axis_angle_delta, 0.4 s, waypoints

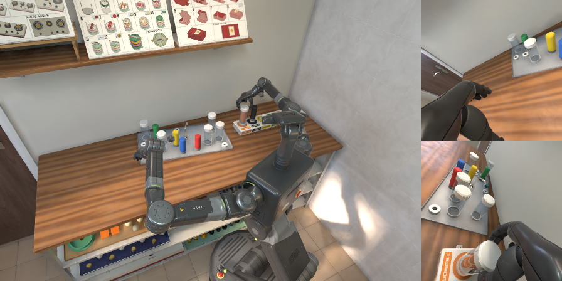R 587 -502 1014, 0 0 -100, 77 64 0, 62, tips 15 8 125, 24 85 126, 6 85 126, -10 40 66, -22 40 59. L 510 339 1109, 0 0 -100, -100 0 0, 96, tips 15 12 123, 21 -106 124, 4 -106 125, -13 -107 122, -28 -104 102. Base. Camera -293 749 2064, 51 -53 -68, -70 -72 4

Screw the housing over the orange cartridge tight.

right position: 0.1 0.0 -0.1; rotation: -0.49 0.46 -0.74 0.2; gripper: 5.5; thumb: 0.0 0.0 0.0; index: 0.0 -0.5 0.0; middle: 0.0 -0.6 0.0; ring: 0.0 0.0 0.0; little: 0.0 0.0 -0.1
left position: 0.1 0.0 -0.1
base: 0.0 0.0 0.0
